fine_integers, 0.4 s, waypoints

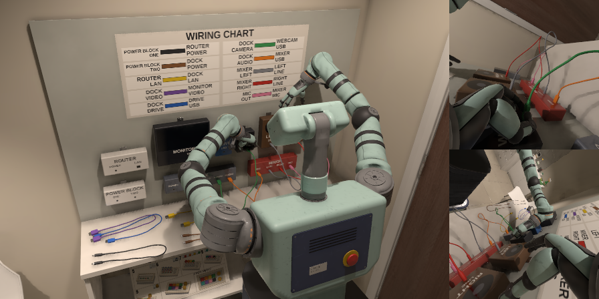R 614 -271 419, 33 -10 -94, -6 99 -13, 81, tips 13 -10 103, 18 89 104, 3 90 105. L 630 -77 234, 40 -8 -91, 10 99 -5, 0, tips 18 -31 89, 15 -49 92, 5 -38 53. Base. Camera -505 451 921, 82 -31 -48, -35 -94 1
61378,-27093,41928,-1097,27980,-1697,8060,1265,-1040,10328,1782,8902,10427,340,8965,10527,63049,-7664,23410,1300,27196,-919,0,1794,-3073,8946,1517,-4850,9231,529,-3794,5272,0,0,0

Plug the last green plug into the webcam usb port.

61460,-27019,41892,-1101,27993,-1705,8060,1258,-1031,10331,1785,8896,10429,337,8961,10529,63749,-7341,23401,1261,27197,-877,0,1588,-4902,7840,2073,-2614,7506,529,-3796,5263,0,2,1
